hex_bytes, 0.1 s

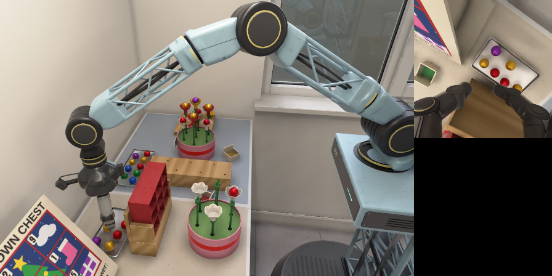R -274 648 599, 5 100 -7, -36 8 93, 36, tips 0 -31 176, 30 125 157, 0 28 179, -30 124 157. Base. Camera 786, 0 54 84, 100 0 0

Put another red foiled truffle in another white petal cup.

7EF85F8AE800800800C37800800800800800800800800800800800800800800800
